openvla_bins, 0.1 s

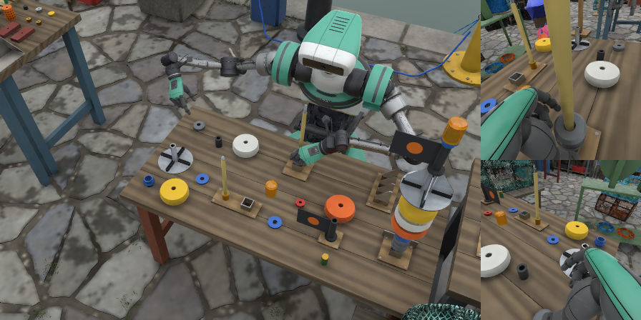R -220 -244 2014, 50 64 59, -18 74 -65, 50, tips 15 2 125, 15 92 125, 6 43 74, -10 41 66, -22 39 60. L 254 -19 1887, -14 22 97, 94 -26 20, 48, tips 14 -3 125, 15 -90 125, 6 -43 72, -10 -40 62, -22 -39 56. Base. Camera 1523, -2 -65 -76

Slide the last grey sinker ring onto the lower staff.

125 138 142 128 124 123 135 128 128 128 128 128 128 128 128 128 128 128 128 128 128 128 134 133 116 128 126 125 121 128 128 128 128 128 128 128 128 128 128 128 128 128 128 128 128 128 128
